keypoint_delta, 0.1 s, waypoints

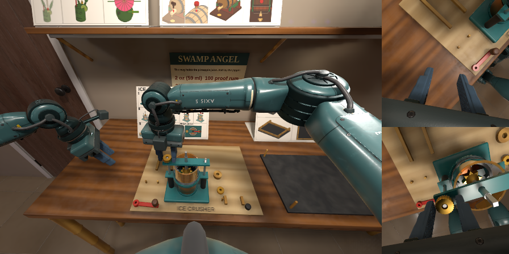R -77 347 293, 0 100 -1, 99 0 -13, 34. L -280 367 312, 30 94 16, 47 0 -88, 41. Base. Camera 551, 0 61 80, 100 0 0

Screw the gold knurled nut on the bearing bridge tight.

R500501500507500465492500535 L501500500499501499500501499 B500500500
